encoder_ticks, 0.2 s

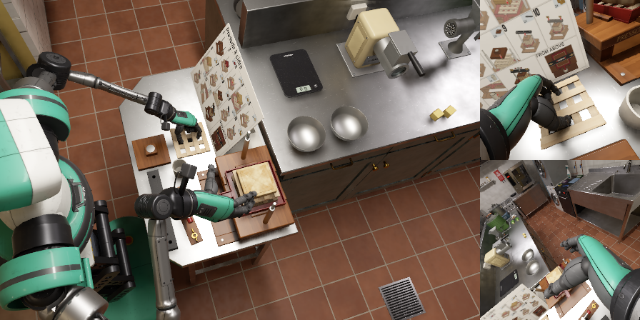R joints 88 54 -53 131 -122 96 -41, 451 -114 535, 55 62 -56, 65 -74 -18, 96, tips 15 -12 123, 21 106 124, 4 106 125, -13 107 122, -28 104 102. L joints 9 62 -39 97 50 -28 36, 444 290 16, 1 -31 -95, -100 -1 -1, 32, tips 15 -14 124, 15 -78 125, 6 -43 69, -10 -40 61, -21 -40 55. Torso joints 418. Base. Camera 287 -432 1424, 20 37 -90, 95 -30 9
3046,2662,1447,3542,663,3141,1577,96,15,-12,123,21,106,124,4,106,125,-13,107,122,-28,104,102,2147,2748,1610,3149,2622,1735,2454,32,15,-14,124,15,-78,125,6,-43,69,-10,-40,61,-21,-40,55,418,0,0,2048

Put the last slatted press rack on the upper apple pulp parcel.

3046,2662,1447,3543,663,3141,1577,96,15,-12,123,21,106,124,4,106,125,-13,107,122,-28,104,102,2144,2760,1617,3166,2622,1727,2464,17,16,-35,120,17,-58,121,6,-43,67,-10,-40,59,-21,-40,54,418,0,0,2048
